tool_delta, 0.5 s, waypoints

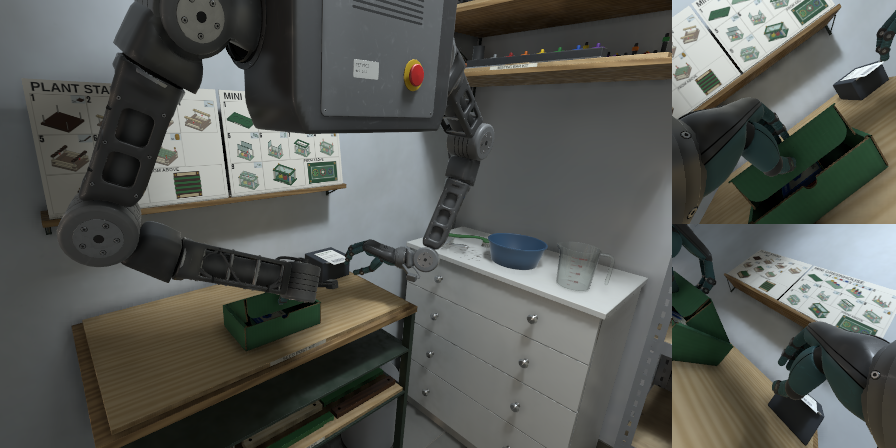R 62 448 1057, -70 66 28, -64 -75 16, 26, tips 15 26 124, 21 67 125, 4 68 125, -12 68 122. L -134 439 855, -23 86 45, 39 51 -77, 28, tips 15 -25 124, 21 -69 125, 4 -68 125, -13 -64 122. Base. Camera 1446, 1 29 96, 100 -2 0

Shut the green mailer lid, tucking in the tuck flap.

R473494508486474532499t500500500i500500500m500499500r500500500 L499499503500500500485t501492499i500503500m500501500r500500500 B500500500
